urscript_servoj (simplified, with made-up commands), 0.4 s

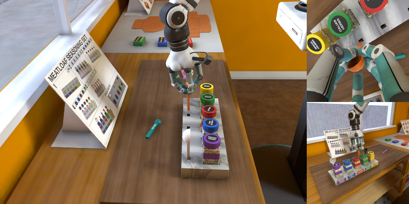R joints -28 44 93 7 52 23, 525 273 152, -19 1 -98, 98 0 -19, 5, tips 0 -11 146, 12 -4 146, 6 8 146, -6 8 146, -11 -4 146. Torso joints 756. Base. Camera 545 1164 660, 9 -84 -53, -100 -8 -4
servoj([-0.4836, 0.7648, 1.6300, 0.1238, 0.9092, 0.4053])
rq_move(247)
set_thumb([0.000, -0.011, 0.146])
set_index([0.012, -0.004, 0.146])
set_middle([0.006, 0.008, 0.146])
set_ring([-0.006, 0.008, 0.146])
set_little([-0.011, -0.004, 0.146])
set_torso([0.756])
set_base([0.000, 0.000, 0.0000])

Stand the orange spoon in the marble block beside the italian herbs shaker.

servoj([-0.4913, 0.7927, 1.6247, 0.1144, 0.8875, 0.4073])
rq_move(255)
set_thumb([0.000, 0.000, 0.139])
set_index([-0.005, 0.000, 0.135])
set_middle([-0.004, -0.005, 0.136])
set_ring([0.003, -0.007, 0.135])
set_little([0.006, 0.002, 0.135])
set_base([0.000, 0.000, -0.0001])
